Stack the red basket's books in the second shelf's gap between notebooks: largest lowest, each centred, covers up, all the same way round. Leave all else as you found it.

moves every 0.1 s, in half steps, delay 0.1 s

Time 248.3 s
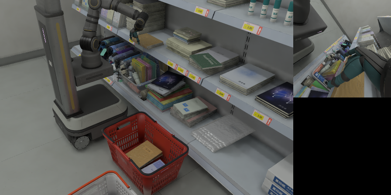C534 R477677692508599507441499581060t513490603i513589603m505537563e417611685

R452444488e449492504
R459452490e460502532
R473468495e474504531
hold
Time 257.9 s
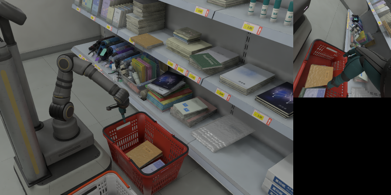C534 R474740544513598488502512599060t513490603i513589603m505537563e409652554

R577634447485576490500
R572626451485572490500
R563612457487564491500
R554596464490554493500
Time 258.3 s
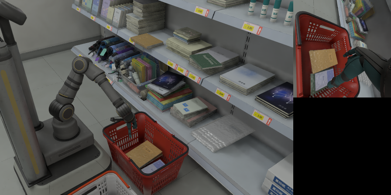C534 R486760536510596475541519589060t513490603i513589603m505537563e423662561

R538566474493538496500
R521538485
hold
hold
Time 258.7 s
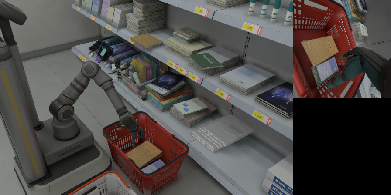C534 R490768533507596471555520581060t513490603i513589603m505537563e429668562

hold
hold
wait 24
R510518507502504497500
R520540513506510494500
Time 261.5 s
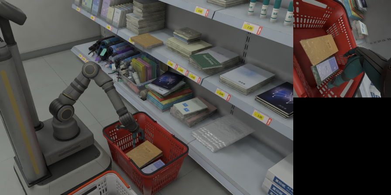C534 R491769533508596471555520581060t513490603i513589603m505537563e429668562

R532568521510516492500e540548509
R539588528511520490500e548566510
R546604532514522490500e555580511
R551614535515524488500
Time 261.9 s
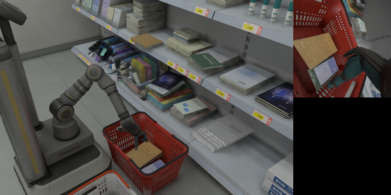C534 R496781537509597476563513576060t513490603i513589603m505537563e436677564

R552614534516526486500
R549610534515526488500
R543596530514522490500
R534580524511518490500
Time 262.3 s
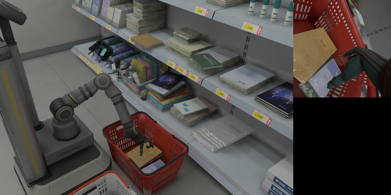C534 R504798543512598482574503568060t513490603i513589603m505537563e444691564

R522552517
R511528509505506496500
hold
hold
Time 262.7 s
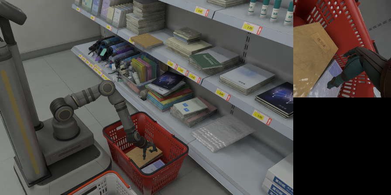C534 R507805545514598485577499564060t513490603i513589603m505537563e446697564

hold
hold
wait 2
R504518498
R505538496
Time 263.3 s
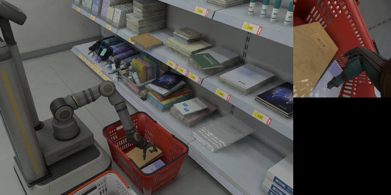C534 R507806544514598485577499564060t513490603i513589603m505537563e446697563

R506558494e511556498
R504564493e510558495
R503558495
R501548498
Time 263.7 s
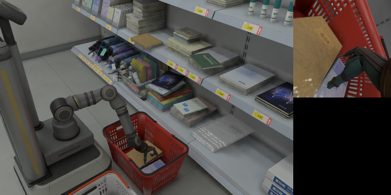C534 R508816544514598485577499564060t513490603i513589603m505537563e448706562

R495532508
R486516517
R482506524
R478502526
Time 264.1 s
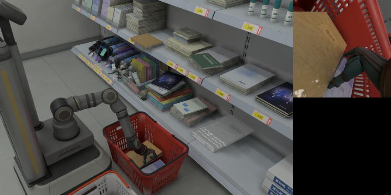C534 R506819546514598485577499564060t512490603i513589603m505537563e448708563

R478500526
R477500528
R480500527t502500500
R478498526
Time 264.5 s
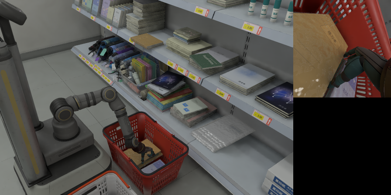C534 R503819550514598485577499564060t512490603i513589603m505537563e446707566

R485484519
R492470509
R501458503
R502458497
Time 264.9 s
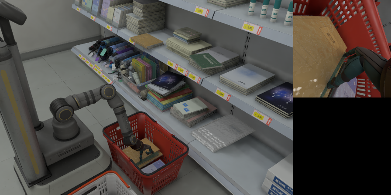C534 R501814552514598485577499564060t513490603i513589603m505537563e445703568

R502468497t499500500e492474505
hold
R500492500
hold
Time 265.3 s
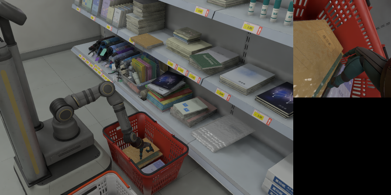C534 R502811552514598485577499564060t513490603i513589603m505537563e444700568

hold
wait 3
Ri501500500m500500506
Ri503500501m499506523
Ri504500500m498528538
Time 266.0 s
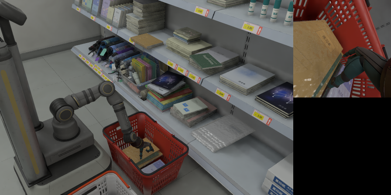C534 R502811552514598485577499564061t512490603i515589604m504538579e444700569

Ri504500501m499548534
Rm499540519
Rm500528504
Rm500513499
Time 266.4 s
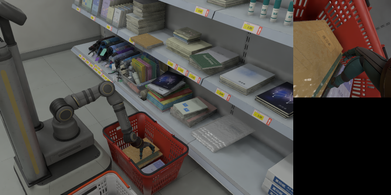C534 R502811552514598485577499564081t512490603i518589604m503585606e444700569

Rm500507499
hold
Rt500502501i500498501m500499500
R493498510496486502500t500511501i500491501m500493500
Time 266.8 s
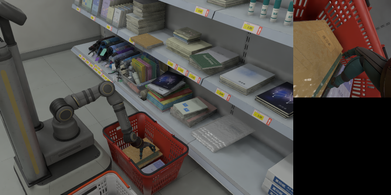C534 R502811552514598485577499564081t512490603i518589604m503589605e444700569

R482494524491462506500t500517501i500486501m500488500
R471490538486442510500i500488500m500488500
R463486545485428512500t500510500i500489500m500488500
R461486549484424514500i500496500m500495500e484490521
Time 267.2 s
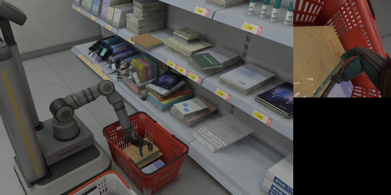C534 R497810557514597483554507584052t512507604i518572606m504574605e443698570

R460486550481422514500i500495500m500495500
R459486552481422514500t500502500i500499500m500499500
R460486550481422514500t501509500i500495500m500497500
R459486549483422515500t500501500i500499500m500499500
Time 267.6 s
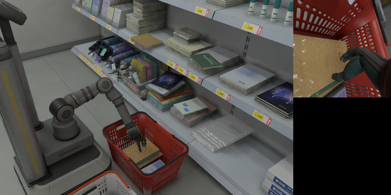C534 R491808565515597479519518597046t513511605i518569606m504571605e439697574

R459486549483422515500t501507499i500494499m500496499
R459488549483422515500t500496500i500501500m500498500
R460488550483422515500
R461488549481422514500
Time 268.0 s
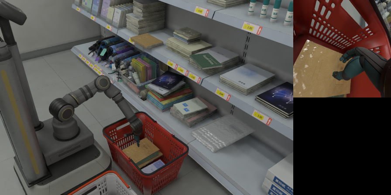C534 R485806572517596477476526593043t513512604i518567605m504569605e436697578

R459486549482424512500t500498500e466514538
R467488540486438510500
hold
R491496511497482505500
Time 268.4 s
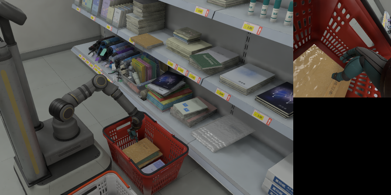C534 R480804579520595476443531576046t513510605i518568606m504569605e431699583

hold
hold
R500500500
hold
R502512501
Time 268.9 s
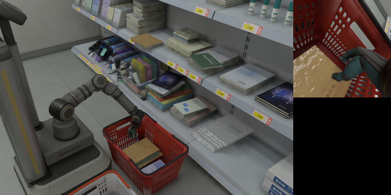C534 R479804579519595476441531575046t513510605i518568606m504569605e431699583

R503532502
R505554503497498498500
R503568502493498496500
R503566502486498489500
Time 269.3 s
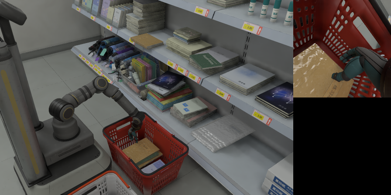C534 R480812580521594474441533573046t513510605i518568606m504569605e432704583

R503556499479500481500t500501500
R503542499472500477500t500503500i500498500m500499500
R501530498467500474500t500510499i500494499m500497499
R503522495464500472500t500505500i500495500m500495500
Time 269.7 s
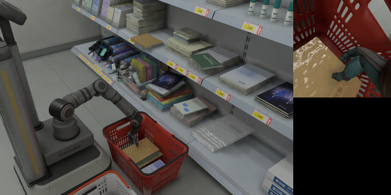C534 R481818579530588463445548568041t513513604i518566605m504567605e428710587

R505516492463500469500t500504500i500497500m500498500
R510510488463500469500t501510498i500493499m500496500
R513506484463500469500t500499500i500497500m500496500
R509500489467498474500i500497500m500496500
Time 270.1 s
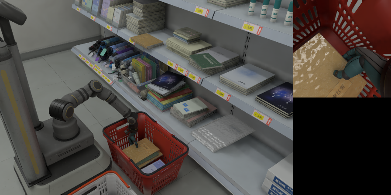C534 R483820576545570444456571555029t513519604i518560605m504562605e418716593

R505494496475498479500t500498501i500501501
R501484503484500485500t500508499i500497499
R498478503486500489500t501510499i500495499m500499500
R498474503488500490500t501510498i500494499m500498500
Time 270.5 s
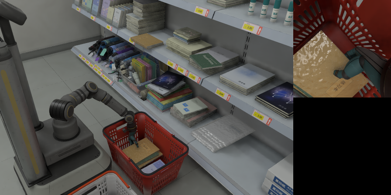C534 R483818576550561438462579547023t513523604i518558605m504560605e411719595

R498472503489500491500t500508498i500494499m500497499
R499472502489500491500t500507498i500494499m500496499
R499472502489500491500t500506499i500495499
R500478500490500493500t500505499i500495499m500497500
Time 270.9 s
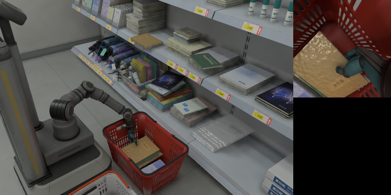C534 R483814577553554435466584542010t514532602i518552604m504556604e407719597

R500486500t500506499i500494499m500497500
Rt501507498i500493498m500496499
R500496500t501508497i499491497m500496499
Rt501509497i499490497m500496499
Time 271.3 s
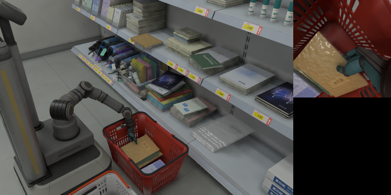C534 R483812577554551434468586540006t514534602i518551604m504553604e405720597

Rt501510496i499489496
Rt501511495i500488496m500496499
Rt501513495i500488496m500496499
Rt501514494i499487495
Rt502515494i499486495m500495499
Rt502516493i499485494m500494498
Rt502517492i499484494
Rt502519491i499483493m500493497
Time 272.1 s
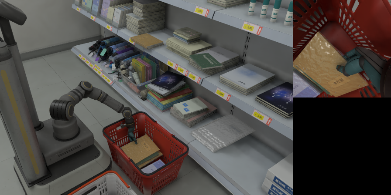C534 R483812576554551433468586540004t513534602i517550605m503551604e405720597

Rt503520490i500482492
R500496500
R502484497498500499500t502522489i496482492m501493497
R503468495
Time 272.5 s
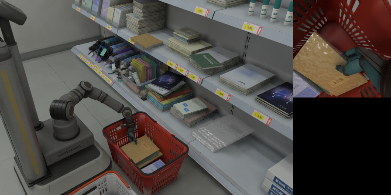C534 R483811576554551433468586540003t516533603i526548604m504551604e405719597

R505454492497500498500
R507442490497500498500
R507426493497500498500
R505410492497500498500t503524488i492484492
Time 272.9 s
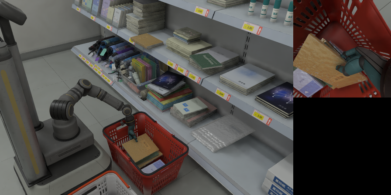C534 R484801575555549433469587538003t513533603i524546604m504552604e403715598

R507394481
R513382465497500498500
R521374438495502497500t508526487i501486494m500494498
R527368415493502496500
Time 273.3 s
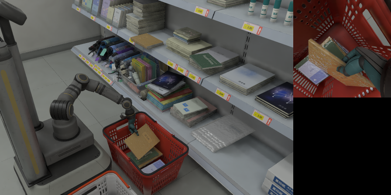C534 R486785570556548432470588537004t510532603i515547604m504549604e401704598

R531364401493500496500
R531356401492496495500
R525348414493488496500
R517338437493476496500
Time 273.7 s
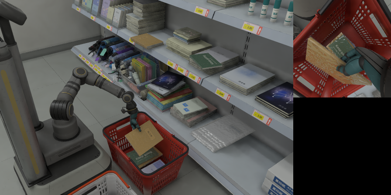C534 R491760554559544432471590533004t512533603i518548604m504550604e402692596

R506330468495464497500
R494326498495452497500
R483330527497442498500t508526486i499484493
R476334549498434499500
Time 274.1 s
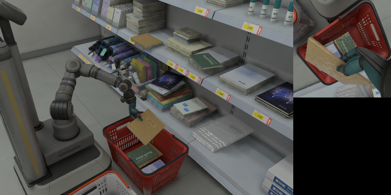C534 R491736554573542447466591525004t513533603i520548604m504550604e393677590

R471340563500430500500
R471344571499428502500i493485493
R469346578499426502500
R471344579500426500500i493485492
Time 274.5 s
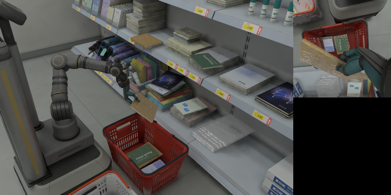C534 R487711565588543479458590510004t514533603i523546604m505552605e380665580

R472344580500426500500
R472344580500426500500
R474344581500426500500t509526485i502485494e498454432
R475344579500426500500i503486494m500497499e514460445
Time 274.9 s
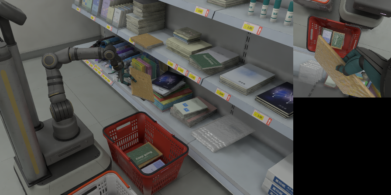C534 R482687579589543515457590492003t515533603i515549605m504548604e375658570

R477354573500430500500t505526485i502484493e529466455
R480366568500436500500t503524486i500482492
R483384560502444501500
R486404551502454501500t500522488i500480491
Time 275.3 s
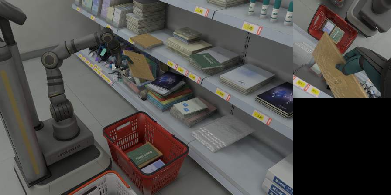C534 R478663592576545548462589476002t518535602i518551605m504549604e381652563

R491434532503470499500e532490483
Re518496495
Ri493481491m500492497
R501496503
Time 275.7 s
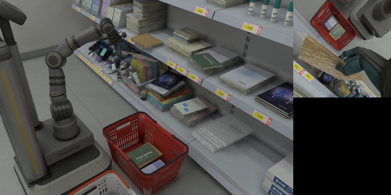C534 R477657596571544555465590473004t514533603i520548605m504552605e386651560

Rt504525486i494483492m500491496
Ri499483493m500493497
hold
hold
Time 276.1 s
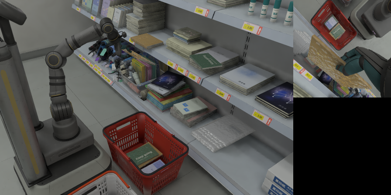C534 R477657596571544555465590473004t515533603i521549605m504551605e386651560

Ri496482491m500494497 B500503500
B501512499
B502524498
Ri502483493 B502535497
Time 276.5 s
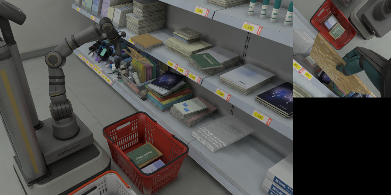C534 R474657599571544555465590474003t515534603i513549605m504548604e383651564

Rt503525486i503484493m500497499 B503545497
Ri502482492m500498499 B503554496
B504561495
Rt501524487i499481491m500496498 B504565495
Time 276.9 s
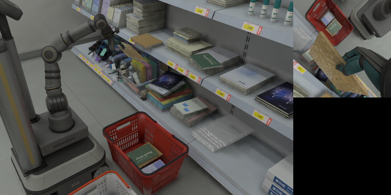C534 R463657616572544554465590474004t516534603i522549605m504551605e371651582

B505567495
Ri495482491m500492497 B504567495
B504565495
B504561495
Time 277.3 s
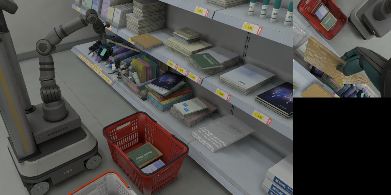C534 R448657638572544553464590474004t513534603i521548604m504552605e356651605

B504555495
B503547496
B502537497
Rt505525487 B502526498
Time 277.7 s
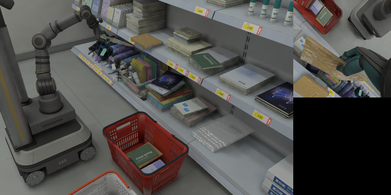C534 R437657655573544552464590475004t513534603i522548604m504552605e345651623

B501514499
B504505500
B514502500
B529504500
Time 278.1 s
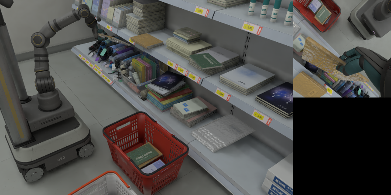C534 R437657658573544552464590475004t514533603i522548604m504552605e345651627

B543507500
B553509500
Rt505525486i495482492 B558509500
B558509500
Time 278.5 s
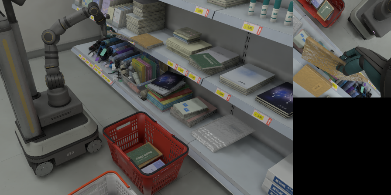C534 R453657673573544552464590475004t514533603i520548604m504552605e360651642

B554509500
Ri499483492 B546508500
B534506500
B519503500
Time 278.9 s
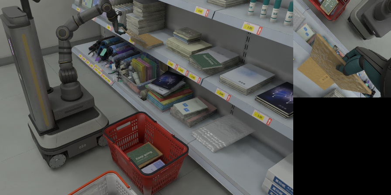C534 R468657689573544552464590475002t516534603i513550605m504548604e374651656

Ri503484494m500497499
hold
Rt501524487i503482493
Rt501523487i501480492
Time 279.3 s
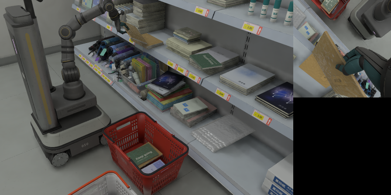C534 R468657689573544552464590475003t517535603i520551606m503550605e375651657

Ri499479490
Rt501523487i495479490m501493497
hold
Ri498481491
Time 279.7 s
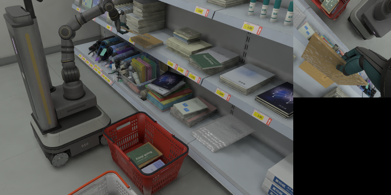C534 R468657689573544552464590475003t514535603i518550605m504551605e375651657

hold
hold
R513514510507500492500i502482492m500495498
R525530521512502484500
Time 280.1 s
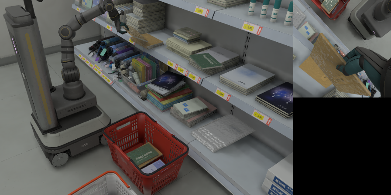C534 R468658689573543552464590475003t514535602i513550605m504550604e375651657

R537550536520502474500
R544560540524504468500
R547568542527504465500
R545572538527504465500
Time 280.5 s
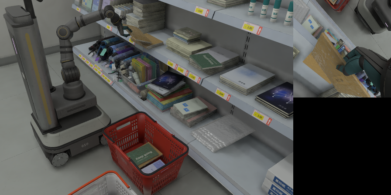C534 R474666695579525556478597487003t514535602i513551605m504550604e369653660

R536572530523502469500t502523487
R527570521518502473500e477500491
R516564512515502479500
R510556506512502484500
